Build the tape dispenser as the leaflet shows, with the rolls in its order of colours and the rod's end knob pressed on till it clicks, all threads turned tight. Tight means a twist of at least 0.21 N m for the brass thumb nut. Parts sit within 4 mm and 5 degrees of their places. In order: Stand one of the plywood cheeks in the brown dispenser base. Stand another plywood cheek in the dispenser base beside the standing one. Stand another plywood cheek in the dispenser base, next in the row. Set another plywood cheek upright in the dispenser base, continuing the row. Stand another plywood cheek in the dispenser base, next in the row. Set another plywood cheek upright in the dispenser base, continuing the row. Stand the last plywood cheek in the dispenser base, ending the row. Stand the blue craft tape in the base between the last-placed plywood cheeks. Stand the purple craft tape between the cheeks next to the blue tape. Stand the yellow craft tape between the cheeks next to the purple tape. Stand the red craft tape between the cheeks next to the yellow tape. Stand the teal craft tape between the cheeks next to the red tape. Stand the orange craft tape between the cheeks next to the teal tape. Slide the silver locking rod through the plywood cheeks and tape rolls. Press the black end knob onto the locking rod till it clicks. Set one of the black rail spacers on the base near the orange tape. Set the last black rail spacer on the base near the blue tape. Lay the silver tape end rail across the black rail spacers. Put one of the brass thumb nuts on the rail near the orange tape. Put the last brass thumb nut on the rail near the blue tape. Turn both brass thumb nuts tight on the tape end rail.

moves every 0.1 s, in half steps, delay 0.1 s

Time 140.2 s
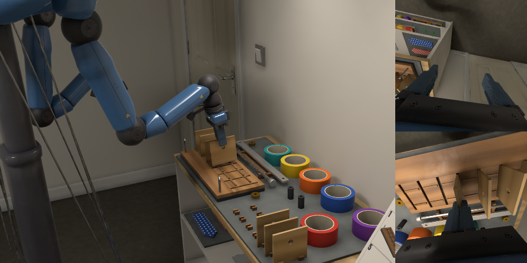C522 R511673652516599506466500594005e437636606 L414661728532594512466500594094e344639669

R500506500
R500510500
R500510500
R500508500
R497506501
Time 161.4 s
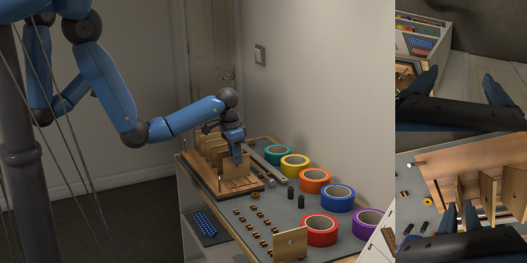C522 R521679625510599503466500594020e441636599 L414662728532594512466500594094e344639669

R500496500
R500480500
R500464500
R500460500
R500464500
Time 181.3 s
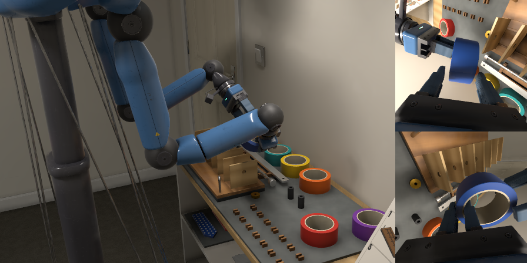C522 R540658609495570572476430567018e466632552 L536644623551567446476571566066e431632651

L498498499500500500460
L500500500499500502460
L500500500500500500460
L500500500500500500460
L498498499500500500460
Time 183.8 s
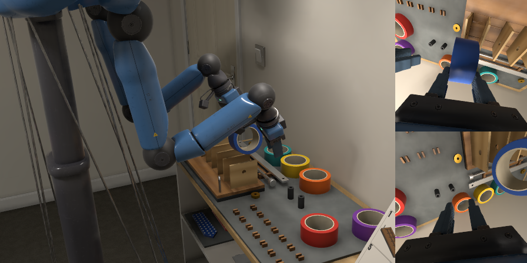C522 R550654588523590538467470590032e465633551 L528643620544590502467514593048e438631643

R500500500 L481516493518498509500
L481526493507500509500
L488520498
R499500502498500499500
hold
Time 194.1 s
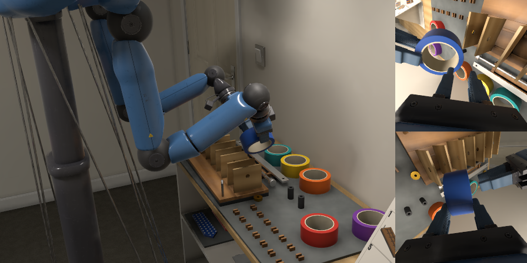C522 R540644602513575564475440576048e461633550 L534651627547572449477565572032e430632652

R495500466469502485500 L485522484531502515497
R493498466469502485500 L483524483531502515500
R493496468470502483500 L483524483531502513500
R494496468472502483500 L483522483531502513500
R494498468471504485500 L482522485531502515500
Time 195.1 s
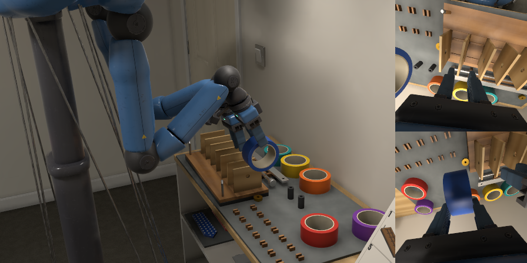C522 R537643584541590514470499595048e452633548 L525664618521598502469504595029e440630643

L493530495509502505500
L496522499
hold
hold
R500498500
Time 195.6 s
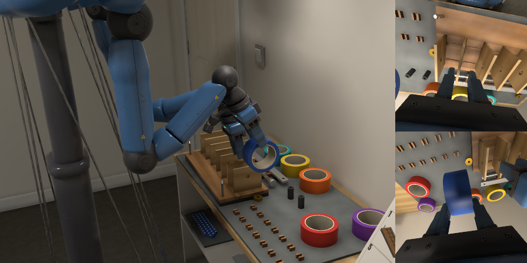C522 R537643584541590513469501595048e452633548 L524669617519598506470500595029e440630642

L500502500
L500516500
L499530502500498500500
L499534502
L499530502
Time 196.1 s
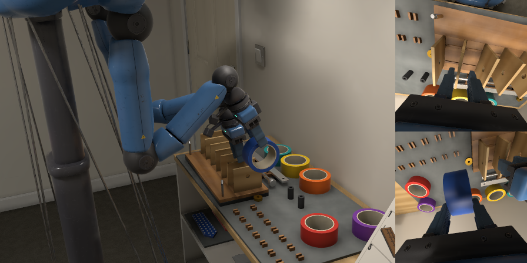C522 R537643584541590513469500595048e452633548 L524674617519598506469500595029e440630642

L500518500
hold
hold
L500498500500500500471
hold
hold
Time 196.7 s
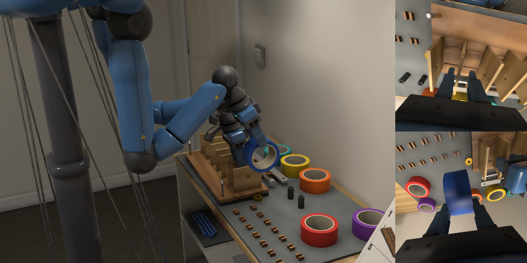C522 R537643584541590513469500595048e452633548 L524677617519598506469500595029e439630643

hold
hold
L498500499
L498500499500500500525
hold
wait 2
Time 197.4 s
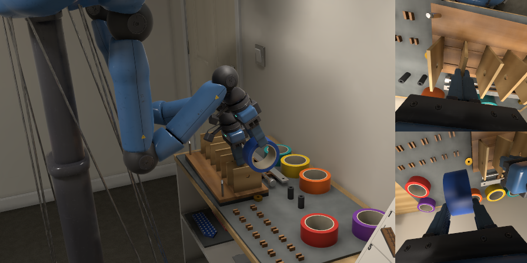C522 R537643584541590513469500595048e452633548 L524676617519598506469500595005e439630643

hold
hold
L500496500
L499474502
L497454508
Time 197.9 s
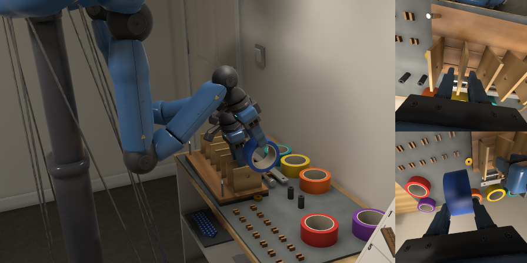C522 R537643584541590513469500595048e452633548 L524674618519598506469500595030e439630643

L490460535
L479480565
L469494591
L466498600
L471500587
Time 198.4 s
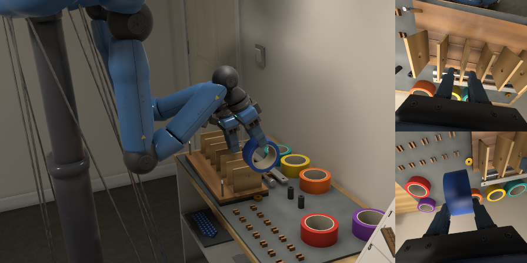C522 R537643584541590513469500595048e452633548 L519669633519598506469500595030e434632647

L479500565
L490500535
hold
L500500500
hold
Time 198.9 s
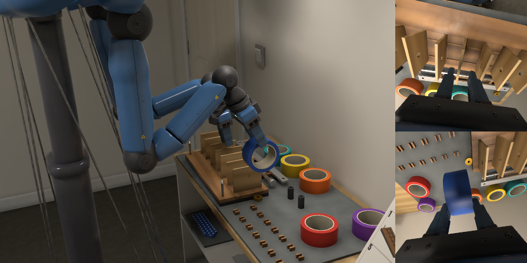C522 R537643584541590513469500595048e452633548 L515669645519598506469500595030e428633650

hold
L499516502
L499530504
L499534504
L499530502
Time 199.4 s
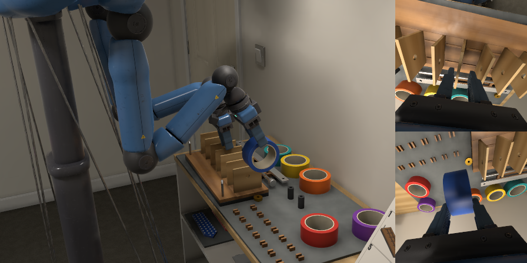C522 R537643584541590513469500595048e452633548 L515674645519598506469500595030e426633650

L498518499
L498506499
hold
L499500502500500500470
hold
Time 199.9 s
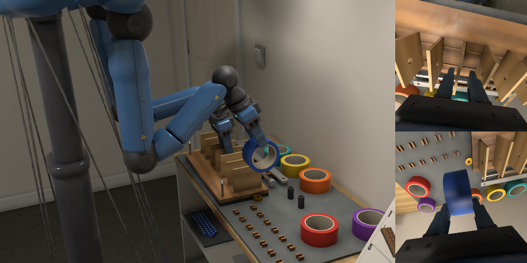C522 R537643584541590513469500595048e452633548 L515677645519598506469500595030e426633650

hold
hold
hold
hold
L500498500500500500524
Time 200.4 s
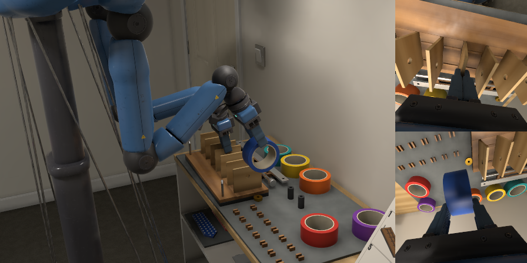C522 R537643584541590513469500595048e452633548 L515677645519598506469500595005e426633650

hold
hold
hold
hold
hold
L498496499
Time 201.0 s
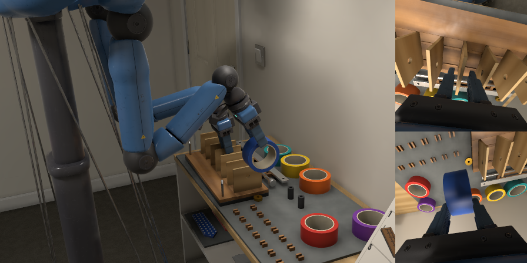C522 R537643584541590513469500595048e452633548 L515677645519598506469500595030e426633650

L498476499
L498458506
L491464531
L483482553
L480494561
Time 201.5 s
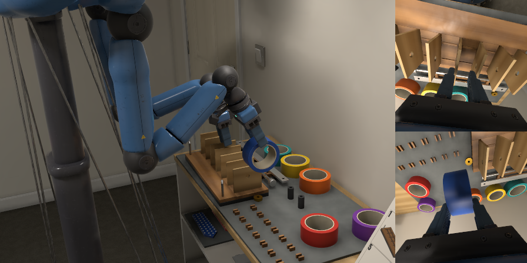C522 R537643584541590513469500595048e452633548 L513670651519598506469500595030e425633650

L480500555
L488514532
L497528509
L500532500
L500528500
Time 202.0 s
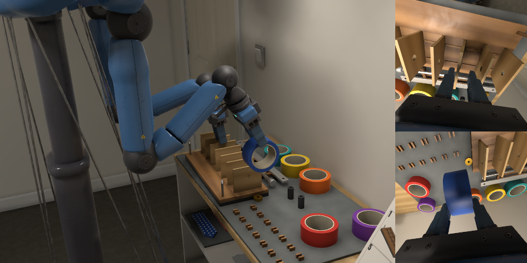C522 R537643584541590513469500595048e452633548 L510674659519598506469500595030e421633651

L499518502
hold
L498500499
L498498499501500498471
hold
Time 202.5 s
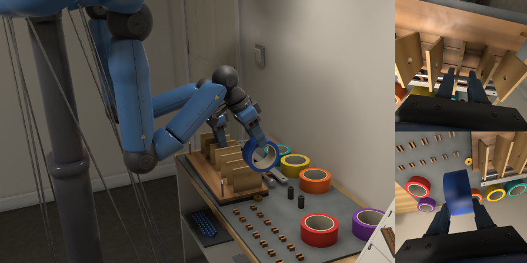C522 R537643584541590513469500595048e452633548 L510677659519598506469500595030e420633651

hold
hold
hold
L500500500
hold
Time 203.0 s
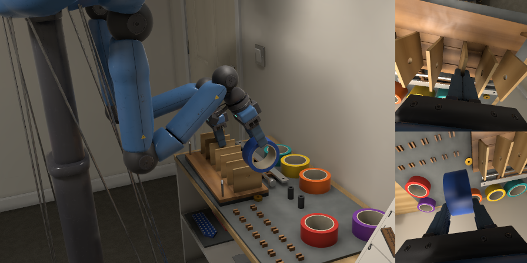C522 R537643584541590513469500595048e452633548 L510677659519598506469500595006e420633651

hold
L500500500500500500525
hold
hold
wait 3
L500496500
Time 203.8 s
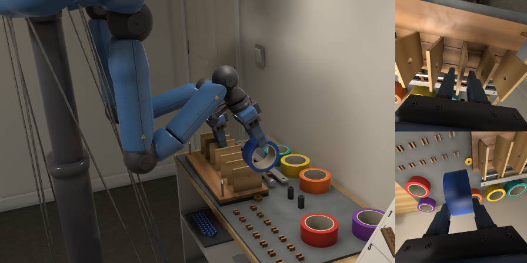C522 R537643584541590513469500595048e452633548 L510677659519598506469500595030e420633651

L500476500
L498458506
L489464530
L483480553
L480492561
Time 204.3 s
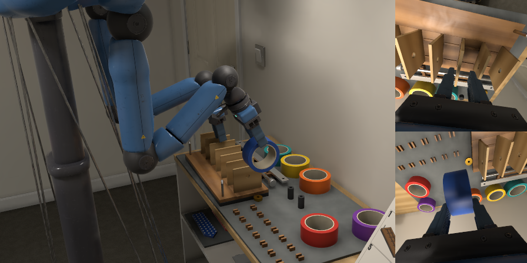C522 R537643584541590513469500595048e452633548 L509670663519598506469500595030e421633651

L481498553
L488500532
hold
hold
hold
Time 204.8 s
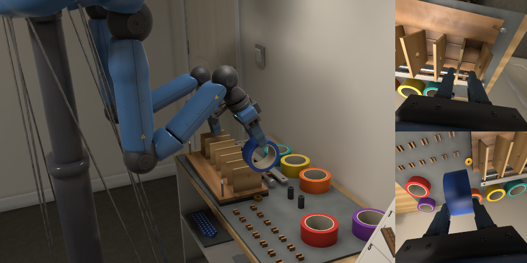C522 R537643584541590513469500595048e452633548 L506669673519598506469500595030e420633651

hold
L499514502
L499530502
L497534501
L498528499
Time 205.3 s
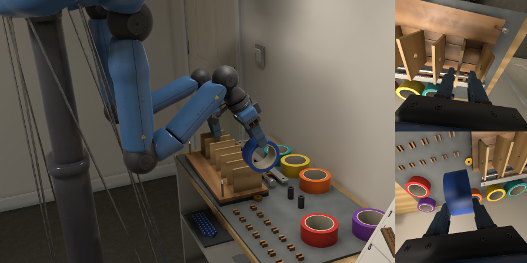C522 R537643584541590513469500595048e452633548 L506674673519598506469500595030e419633651

L500516500
L500506500
L500500500
L500498500500500500470
L500498500
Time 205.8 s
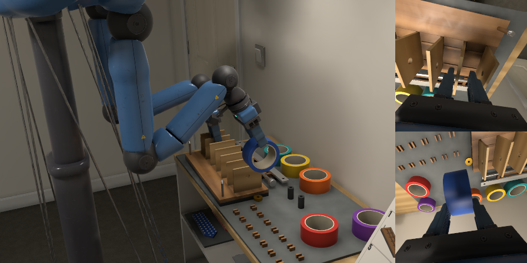C522 R537643584541590513469500595048e452633548 L506677673519598506469500595030e418633651

hold
hold
hold
hold
L498500499500500500525
hold
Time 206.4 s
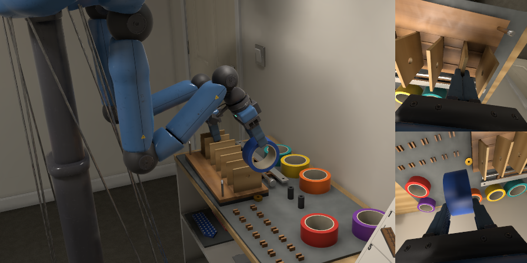C522 R537643584541590513469500595048e452633548 L506677673519598506469500595005e418633651

hold
hold
hold
hold
L500496500
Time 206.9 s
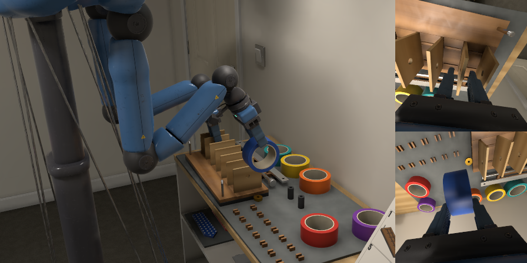C522 R537643584541590513469500595048e452633548 L506677673519598506469500595030e418633651

L499476502
L499458508
L492464529
L483480551
L478492560
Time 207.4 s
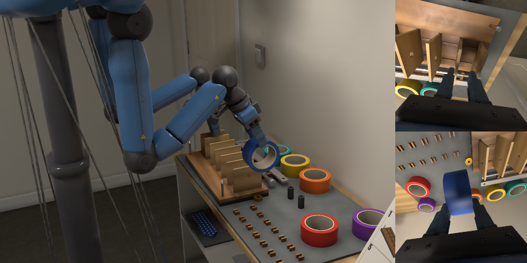C522 R537643584541590513469500595048e452633548 L504670679519598506469500595030e420633651

L481500553
L488516532
L496528511
L497532501
L500528500
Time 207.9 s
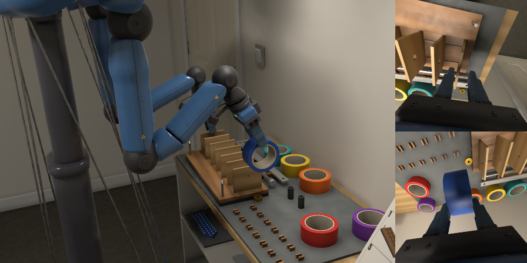C522 R537643584541590513469500595048e452633548 L501674686519598506469500595030e419633651

L500518500
hold
hold
L499498502500500500470
hold
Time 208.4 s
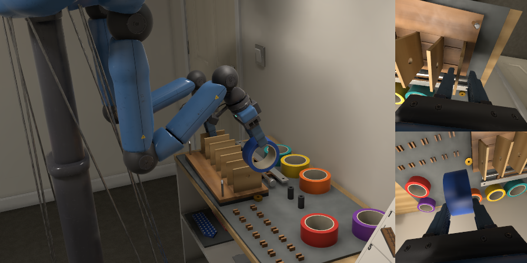C522 R537643584541590513469500595048e452633548 L501677687519598506469500595030e418633651

hold
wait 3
L500500500500500500525
hold
hold
hold
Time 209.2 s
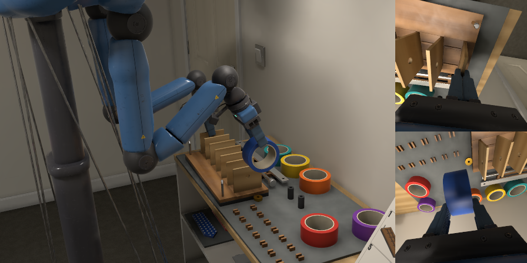C522 R537643584541590513469500595048e452633548 L501677687519598506469500595005e419633651

hold
hold
R499498504
R491500524
R482500551
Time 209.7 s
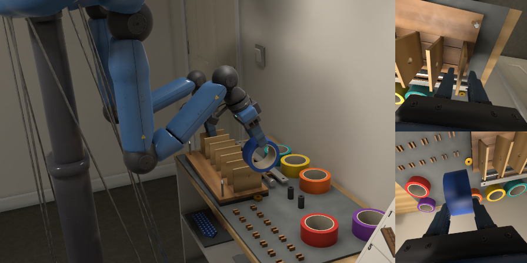C522 R537643585541590513469500595048e452633548 L502677687519598506469500595030e419633651

R473500575
R467500590 L500496500
R467502592 L500476500
R468506582501500503500 L500456500
R475516551501500504500 L498448499
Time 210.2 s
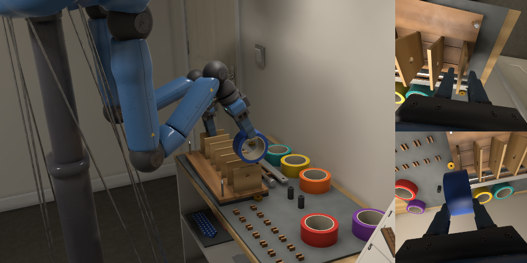C522 R530644604542590512469501595048e456633550 L502674687519598506469500595030e419633651

R482524519500498506500 L498454499
R489518500 L501472498
R497506497499500502500 L501490498
hold
R500498500
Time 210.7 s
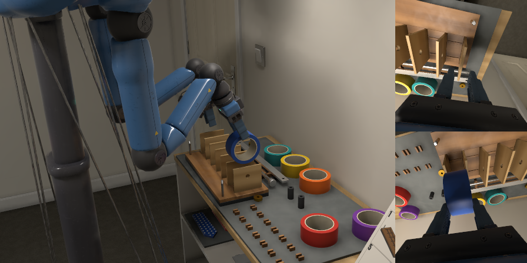C522 R526648611538592512469500595048e457633552 L501665686519598506469500595030e421633652

hold
hold
R500500500
R500506500499500502500
R500510500
